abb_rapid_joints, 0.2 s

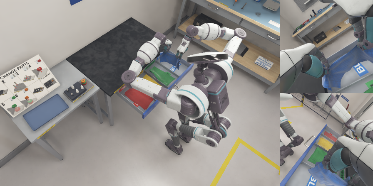R joints 125 87 -77 137 122 -69 -43, 445 -256 937, 1 0 -100, 0 100 0, 0, tips 19 52 153, 30 61 154, 5 61 154. L joints 115 13 -73 103 83 -68 -2, 604 -257 899, 0 -1 -100, -1 100 -1, 0, tips 25 -57 152, 30 -75 152, 6 -61 155. Torso joints 279. Base. Camera -5 928 2158, 31 -44 -84, -75 -66 7
T_ROB_R: MoveAbsJ [125.0,86.9,-77.3,136.8,122.5,-69.2,-42.6], vmax, fine, tool0;
T_ROB_R: g_MoveTo 0.0;
T_ROB_R: Set_thumb [18.8,51.6,153.2];
T_ROB_R: Set_index [29.5,60.8,154.3];
T_ROB_R: Set_middle [5.2,61.1,154.2];
T_ROB_L: MoveAbsJ [114.6,12.9,-73.2,102.6,83.4,-68.5,-2.4], vmax, fine, tool0;
T_ROB_L: g_MoveTo 0.0;
T_ROB_L: Set_thumb [24.9,-56.7,152.2];
T_ROB_L: Set_index [30.3,-75.1,152.4];
T_ROB_L: Set_middle [6.2,-60.6,154.6];
Set_torso [279.4];
Set_base [0.0,0.0,0.0];

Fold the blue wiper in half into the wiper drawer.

T_ROB_R: MoveAbsJ [125.3,85.8,-76.8,136.6,122.6,-69.4,-41.5], vmax, fine, tool0;
T_ROB_R: Set_thumb [24.7,82.0,139.9];
T_ROB_R: Set_index [27.9,41.0,145.3];
T_ROB_R: Set_middle [6.6,51.6,149.0];
T_ROB_L: MoveAbsJ [114.8,13.3,-72.8,102.7,83.9,-68.8,-2.7], vmax, fine, tool0;
T_ROB_L: Set_thumb [24.6,-82.4,139.8];
T_ROB_L: Set_index [29.6,-63.6,148.5];
T_ROB_L: Set_middle [6.7,-50.8,149.7];
